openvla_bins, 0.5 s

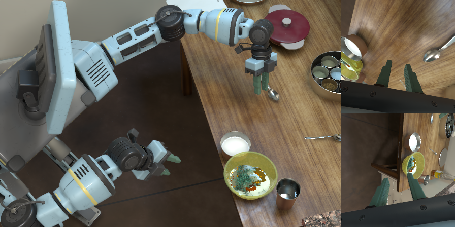R 1 153 1667, 59 21 78, 62 -74 -27, 40. L 312 -85 1956, 8 87 49, 74 -37 55, 28. Camera 1651, -4 -58 -81

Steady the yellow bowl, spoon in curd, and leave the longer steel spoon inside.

197 162 175 167 185 120 93 141 68 186 136 188 136 65
